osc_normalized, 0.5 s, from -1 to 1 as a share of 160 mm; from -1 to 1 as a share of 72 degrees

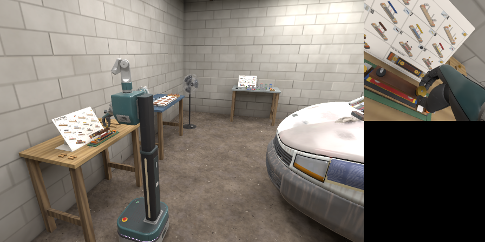R 448 -216 113, -1 1 -100, 100 -9 -1, 19, tips 15 30 124, 24 64 126, 7 63 125, -10 43 56, -22 42 50. Base. Camera -760 1225 768, 29 -90 -33, -95 -31 0

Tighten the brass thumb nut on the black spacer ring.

[0.007, 0.009, 0.000, -0.002, 0.000, -0.804, 0.93, 0.000, 0.000, 0.000, 0.000, 0.000, 0.000, 0.000, 0.000, 0.000, 0.000, 0.000, 0.000, 0.000, 0.000, 0.000, 0.000, 0.000, 0.000]
